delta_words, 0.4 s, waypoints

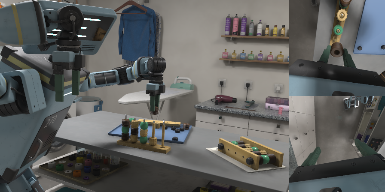R -211 146 910, 0 100 0, 14 0 99, 110. L 62 294 1525, 0 100 0, 43 0 90, 38. Base. Camera 1338, 1 15 99, 100 -4 0

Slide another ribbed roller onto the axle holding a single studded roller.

R up 1 away 1 tipaway 0 L right 1 down 11 near 6 tipaway 0 close 14 B500500500
